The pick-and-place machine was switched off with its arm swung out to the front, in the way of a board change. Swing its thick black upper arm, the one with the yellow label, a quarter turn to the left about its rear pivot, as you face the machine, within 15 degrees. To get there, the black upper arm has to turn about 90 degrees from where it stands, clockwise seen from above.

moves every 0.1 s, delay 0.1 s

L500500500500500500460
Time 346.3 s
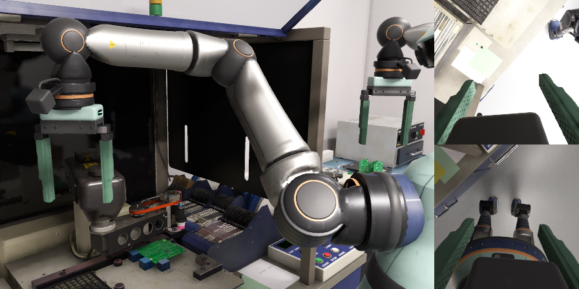C512 R590547461500600500600500498080e653500432 L443556392500600500600500498080e504503429

L503501506501500501460
L509502515502500503460
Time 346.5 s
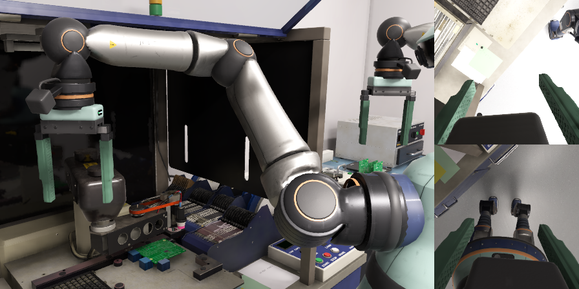C512 R590547461500600500600500498080e653500432 L443556392500600500600500498075e504503429

L515503528504500506460
L520505539506500508460
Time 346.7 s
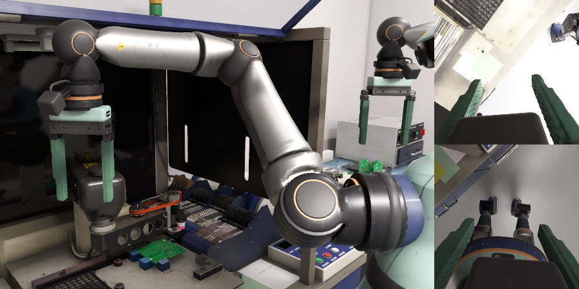C512 R590547461500600500600500498080e653500432 L445557397496600502600504498057e507504432

L521507545507499509460
L520507548508499509460
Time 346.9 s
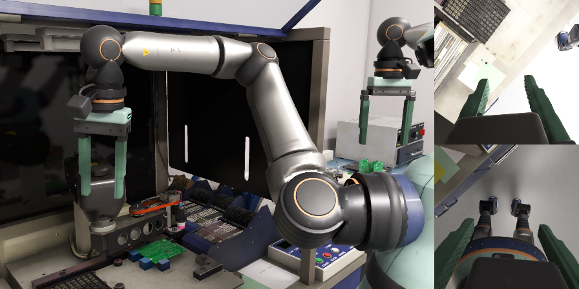C512 R590547461500600500600500498080e653500432 L450558406490599507599510498039e515505436

L518507549508500509466
L516508549508500510500e546515514
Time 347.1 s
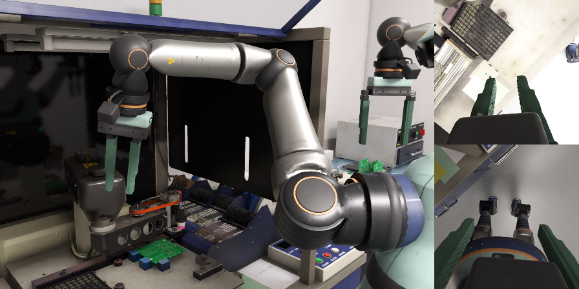C512 R590547461500600500600500498080e653500432 L454560416483598513598517500021e525507442

L513508550509500510500
L510508551509499511500
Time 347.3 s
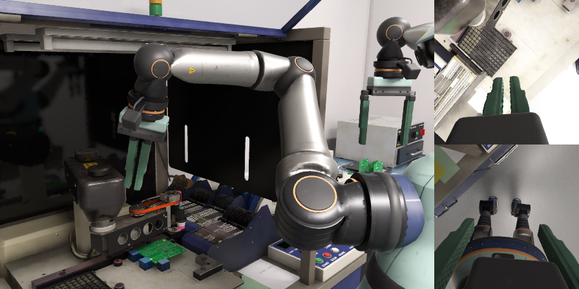C512 R590547461500600500600500498080e653500432 L457562427475595519597525501003e535511445

L504509550508499511500
L500511552509500511500
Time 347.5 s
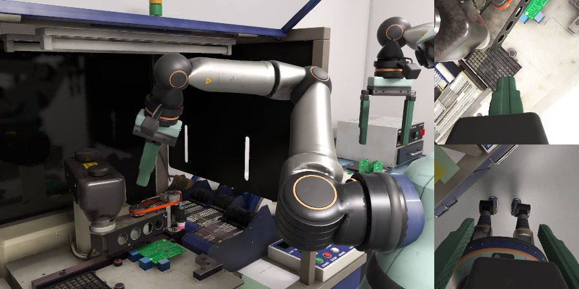C512 R590547461500600500600500498080e653500432 L459563439467591524594533504000e543515448

L494511550509500510500
L489511550509500510500
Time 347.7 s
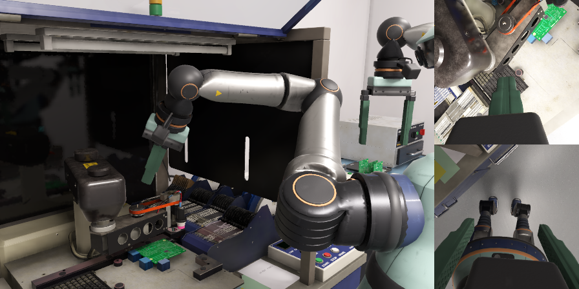C512 R590547461500600500600500498080e653500432 L458566450460586530591540506000e550521450

L484510545508500510500e507520508
L481510539507500509500e500516507
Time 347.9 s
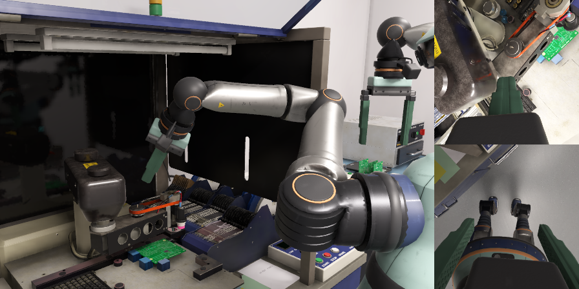C512 R590547461500600500600500498080e653500432 L456568460454581535588546509000e553527452

L481509531505500507500e495513507
L483506522504500505500
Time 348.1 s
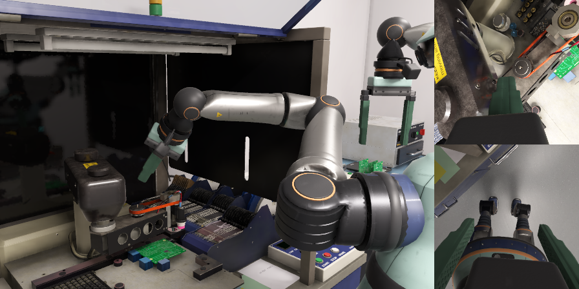C512 R590547461500600500600500498080e653500432 L452571468449577539585551511000e553531454

L489503513
hold
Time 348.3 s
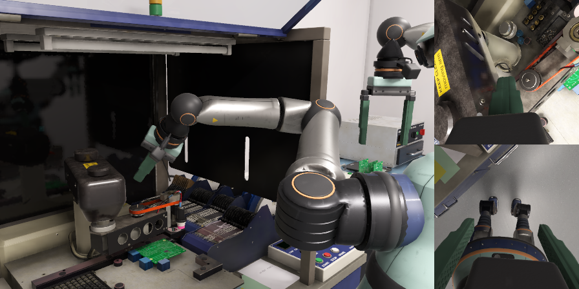C512 R590547461500600500600500498080e653500432 L448572473446574541584553513000e552533455

hold
hold
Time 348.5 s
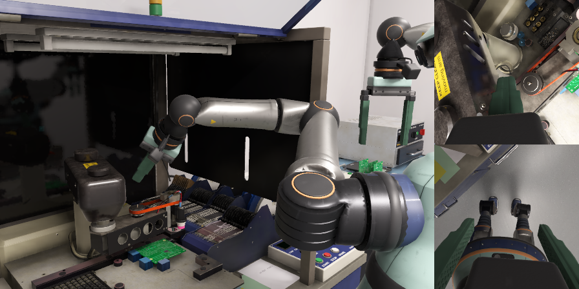C512 R590547461500600500600500498080e653500432 L448572473446574541583554513000e551534455

hold
L494501497499499501500
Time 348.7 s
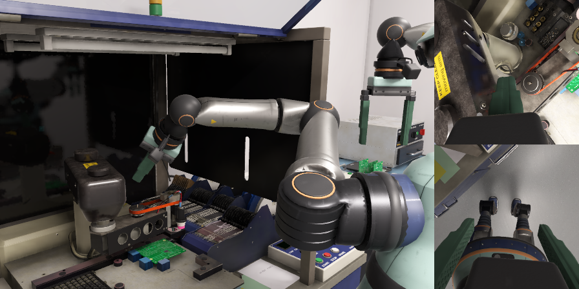C512 R590547461500600500600500498080e653500432 L448572473446574541583554513000e551534455

L488501494498497502500
L486502493498497502500
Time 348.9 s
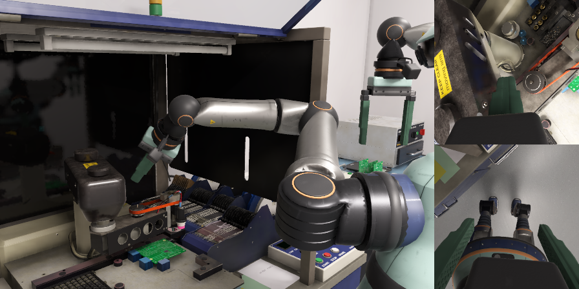C512 R590547461500600500600500498080e653500432 L446572472445574539583555513000e551534456

L487502493498498501500
L488501491498498502500
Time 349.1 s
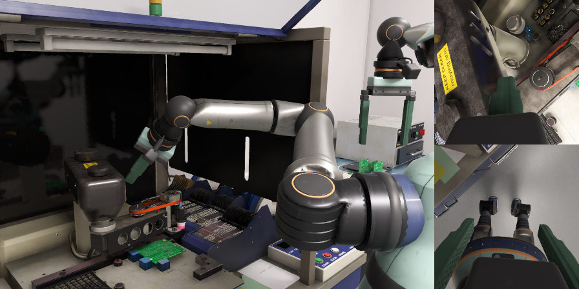C512 R590547461500600500600500498080e653500432 L443573471443574537582556514000e549535456

L487501487
L483501483500498503500
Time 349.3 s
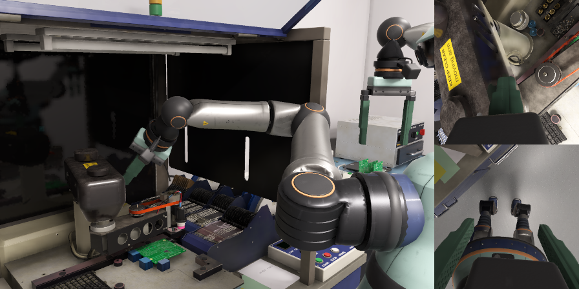C512 R590547461500600500600500498080e653500432 L441573469442573536581557514000e547535457

L476500478501498504500
L470500476500497504500
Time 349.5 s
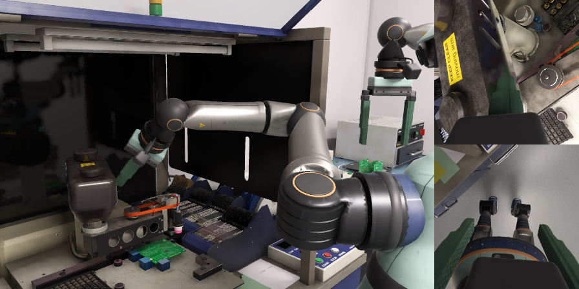C512 R590547461500600500600500498080e653500432 L437573466440572536580559515000e544535457

L464500477500497505500e470497502
L460500479500497506500e467499501
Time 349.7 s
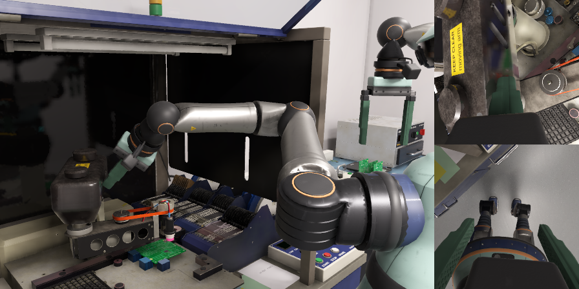C512 R590547461500600500600500498080e653500432 L431573461438570535578561516000e539534458

L457500483500496506500e465502500
L455500487500496506500
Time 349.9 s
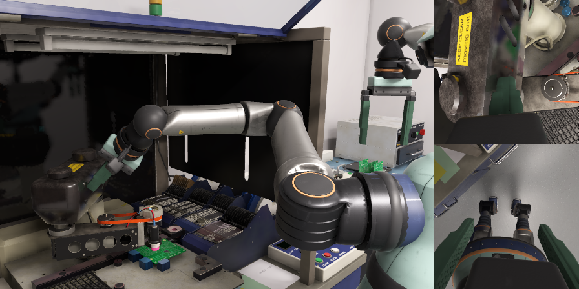C512 R590547461500600500600500498080e653500432 L423573458435567535575564517000e532534458

L456500492500496506500
L457500498500496506500
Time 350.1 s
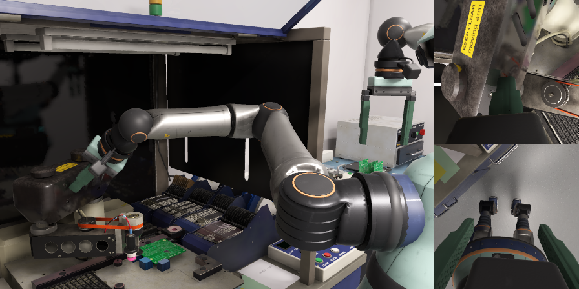C512 R590547461500600500600500498080e653500432 L414573456431565533572567519000e525535458

L458500503500497505500
L462500507500497505500e475507496
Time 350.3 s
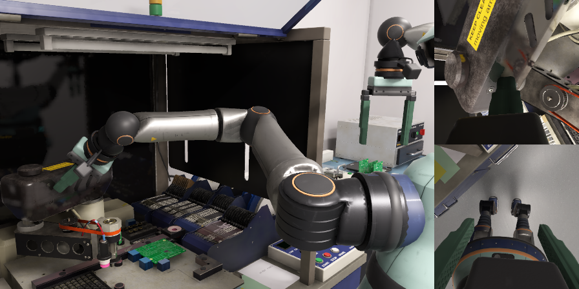C512 R590547461500600500600500498080e653500432 L405573456428562531569570521000e518537458

L467500510500497505500
L474501512500498504500
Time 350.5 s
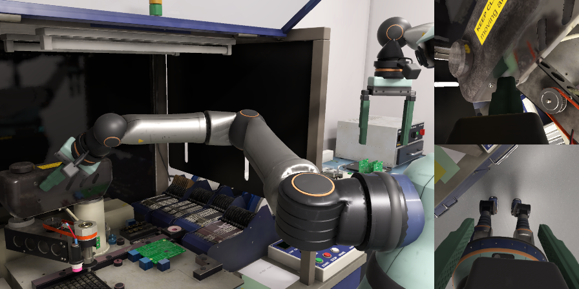C512 R590547461500600500600500498080e653500432 L397573458425559529566572522000e513539457

L479501511500498503500
L485501509500499502500
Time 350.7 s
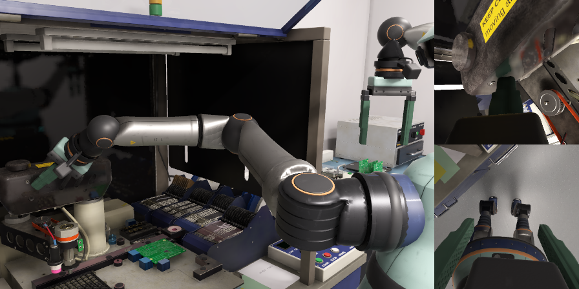C512 R590547461500600500600500498080e653500432 L392573460423557528563574523000e509541457

L489500507
L494500505500500501500
